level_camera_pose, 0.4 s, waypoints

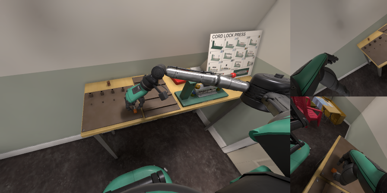R -30 441 286, 0 100 -1, -96 0 -29, 15, tips 15 26 124, 15 68 126, 6 44 74, -10 40 66, -21 39 59. L -420 108 82, 0 100 0, 31 0 -95, 96, tips 15 12 123, 21 -106 124, 4 -106 125, -13 -107 122, -28 -104 102. Base. Head -18 42. Camera 478, 4 77 64, 100 -5 0
R492610321500600499404500471015t500500500i500500500m500500500r500500500l500500500 L395527270500600500531500405096t500500500i500500500m500500500r500500500l500500500 B500500500 E500500

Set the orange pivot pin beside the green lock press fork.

R493616322499600500404499472015l500500499
